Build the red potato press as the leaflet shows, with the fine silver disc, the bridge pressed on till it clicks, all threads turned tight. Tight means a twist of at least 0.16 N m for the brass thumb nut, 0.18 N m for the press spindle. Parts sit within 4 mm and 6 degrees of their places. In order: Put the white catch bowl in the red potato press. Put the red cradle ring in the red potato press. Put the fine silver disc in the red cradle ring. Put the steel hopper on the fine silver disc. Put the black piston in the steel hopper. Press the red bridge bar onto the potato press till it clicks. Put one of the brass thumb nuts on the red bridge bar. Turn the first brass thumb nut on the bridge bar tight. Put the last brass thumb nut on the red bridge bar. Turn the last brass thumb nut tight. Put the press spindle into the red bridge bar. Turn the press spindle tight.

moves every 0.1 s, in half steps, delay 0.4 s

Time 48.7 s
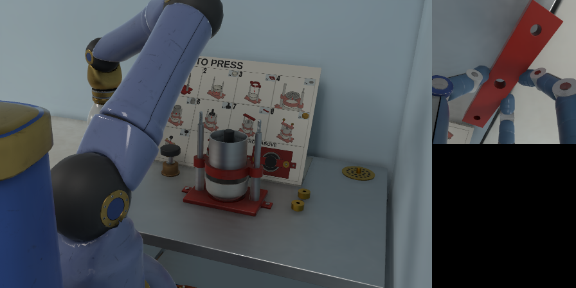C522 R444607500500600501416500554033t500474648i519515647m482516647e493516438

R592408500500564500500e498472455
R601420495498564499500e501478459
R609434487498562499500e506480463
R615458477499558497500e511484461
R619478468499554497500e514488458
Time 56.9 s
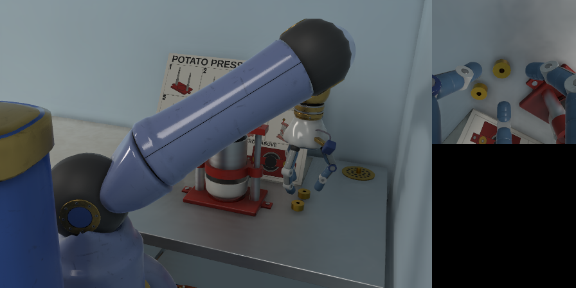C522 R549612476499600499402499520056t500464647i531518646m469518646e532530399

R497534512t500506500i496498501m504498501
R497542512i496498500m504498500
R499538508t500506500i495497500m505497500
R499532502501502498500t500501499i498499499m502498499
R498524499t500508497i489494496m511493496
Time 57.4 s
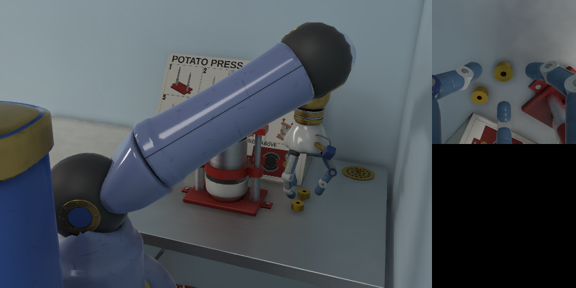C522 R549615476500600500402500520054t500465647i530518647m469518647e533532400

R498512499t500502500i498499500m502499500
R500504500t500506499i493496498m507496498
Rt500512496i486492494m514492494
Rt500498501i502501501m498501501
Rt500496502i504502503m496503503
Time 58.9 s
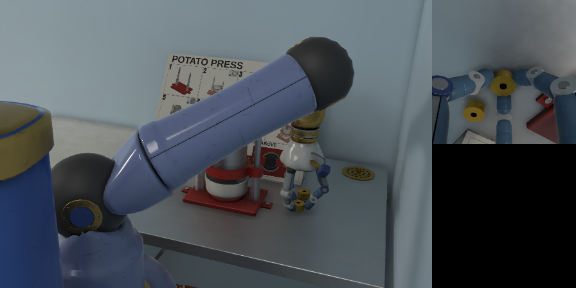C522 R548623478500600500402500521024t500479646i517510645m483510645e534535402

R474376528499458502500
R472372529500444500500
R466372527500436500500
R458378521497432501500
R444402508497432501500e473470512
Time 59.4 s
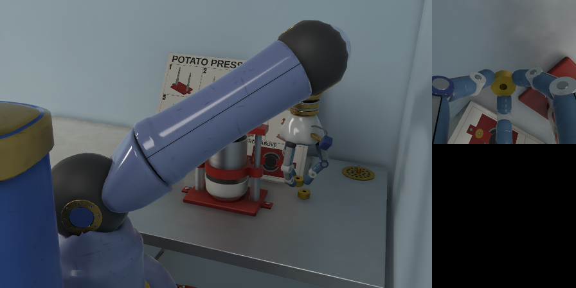C522 R545599482500600500400500504023t500480645i516509645m484510645e529527402

R435430497499436502500
R434462490500448500500
R443488490499462502500
R467500492499480502500
R488500497
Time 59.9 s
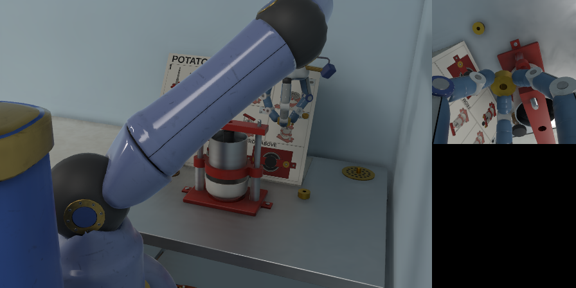C522 R532572485500600500414500449023t500480645i516509645m484510645e523519405

hold
hold
hold
R499504497
R499508497
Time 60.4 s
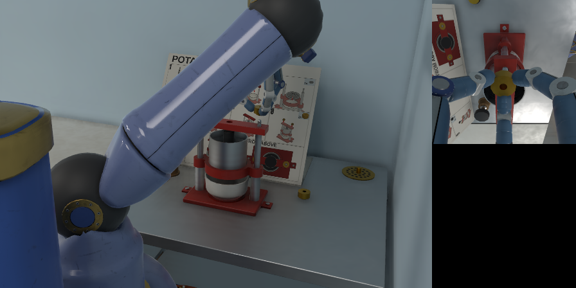C522 R525571484500600500425500434023t500480645i516509645m484510645e522518403

R499510497500498500500
R499510497
R499512497
R500512500
R500510500
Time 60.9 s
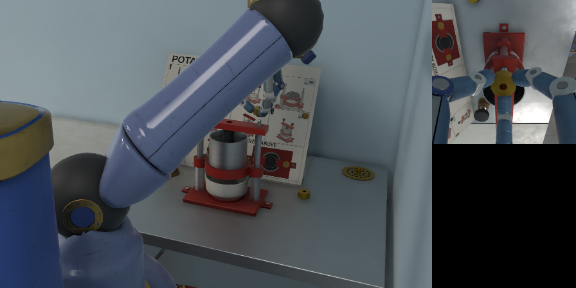C522 R524572483500600500425500434023t500480645i516509645m484510645e523518402

R500510500
R500508500500530500500
R500504500500574500500
R498500499501604498500
R498500499501614498500i483492491m515490492
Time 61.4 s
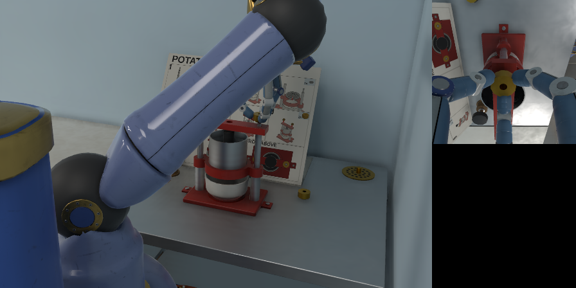C522 R524575483500600500425500434023t500480645i516509645m484510645e524519402

R498500499500616500500
R500500500500614500500
R499502502500614500500e464470508
R498502499500616500500
R498500499500616500500
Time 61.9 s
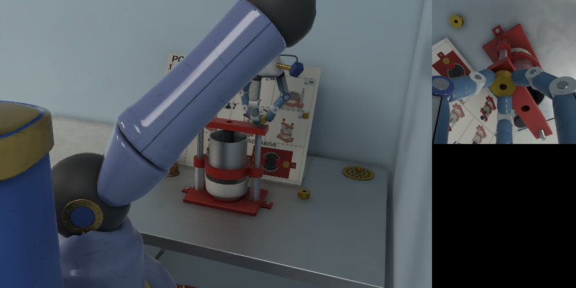C522 R524576483500600500401500513023t500480645i516509645m484510645e517512402

R500500500500614500500
R498500499500614500500
R498502499501616498500e465482510
R498502499500616500500
R497500501500614500500
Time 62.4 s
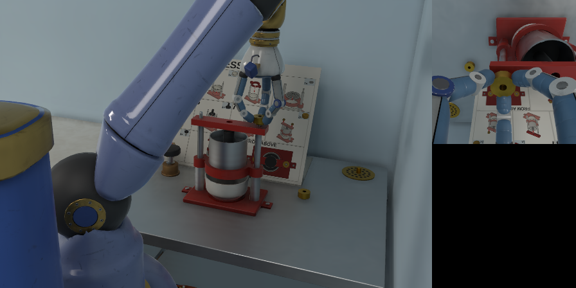C522 R524576483500600500452500588023t500480645i516510645m483510645e509506404

R500500500500614500500e491494505
R498502499501614498500e499498502
R498502499501616498500e505502498
R498500499500616500500
R498500499500616500500e499500502
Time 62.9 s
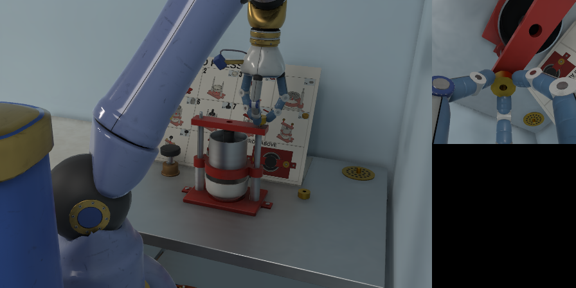C522 R525576483500600500559500581023t500480645i516510645m483510645e502503406

R498502499500616500500e504502500
R498502499500614500500
R498502499501614498500e500498500
R498500499501616498500e501500498
R498500499500616500500i483490491m516489491
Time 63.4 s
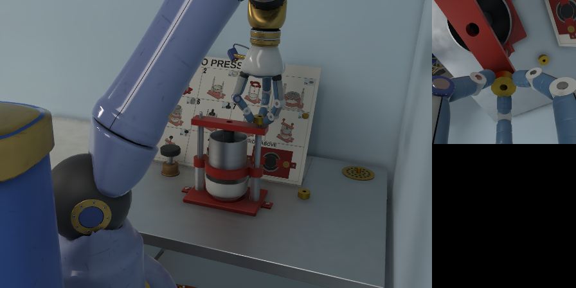C522 R525576483500600500600500500023t500480645i516510645m483510645e503503406

R498502499500614500500
R497502501499614497500
R498502499499602497500
R497502501500582500500e481492509
R498502499500564500500e461486518
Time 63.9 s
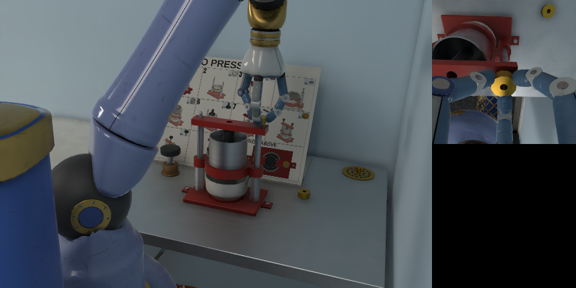C522 R525576483500600500542500409022t500480645i517510645m484510645e501502406

R501502498500538500500e461486518
R500500500500514500500i482492490m514489491
hold
hold
hold
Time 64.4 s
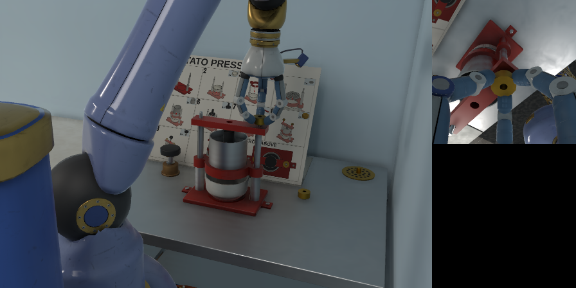C522 R525576483500600500477500403022t500480645i517509645m485510645e493499410

R498500499500494500500t500506497i491496496m508495496
R498500499500486500500t500501500i500499500m501500500
R500500500500472500500t500499500i501500500m499501500e519506491
R500502500500454500500t500499500i501501500m499501500e535512485
R500502500500424500500t500498500i501501500m498501500e546516481
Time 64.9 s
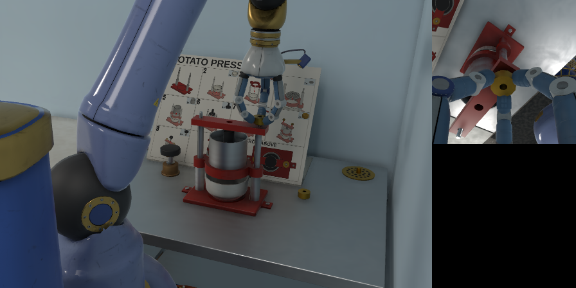C522 R525576483500600500475500403023t500480645i516509645m484509645e493499410

R500500500500394500500
R500498500501380503500
R500498500501378503500t500501500
R502500501499376502500
R500500500500376500500i500499499
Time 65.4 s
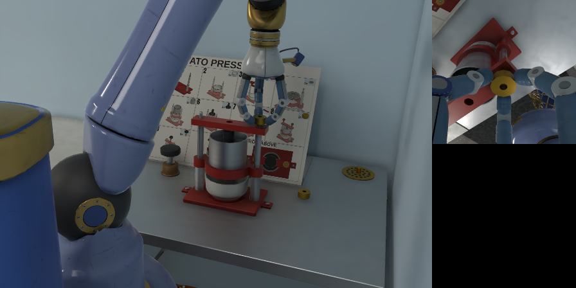C522 R525576483500600500530500405029t500477646i519511646m482511645e501501406

R499500502500376500500
R500500500499376502500e529522493
R502500501499376502500
R500500500499376502500
R500500500500376500500t500499500i501501501m498501500
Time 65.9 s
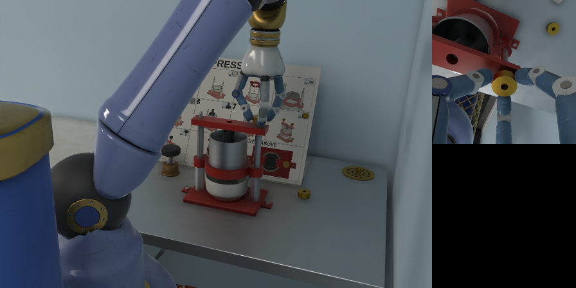C522 R525576483500600500597500474028t500477646i519511645m481511646e510506403

R500500500500376500500t500498500i502501501
R500500500499378502500e529526498
R500500500499378502500t500498501i502501501m498501501
R500502500499376502500t500498501m498501501
R500502500500376500500i501501501
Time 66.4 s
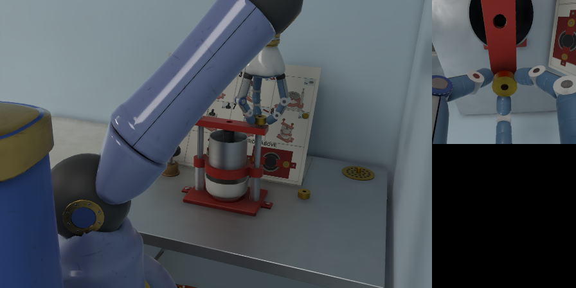C522 R525576483500600500565500576030t500477646i520511645m480511646e518513402

R499500502500376500500i501501500
R498500499500376500500t500499500m499501500
R500500500499376502500
R500500500500378500500
R499500502500378500500e522540510
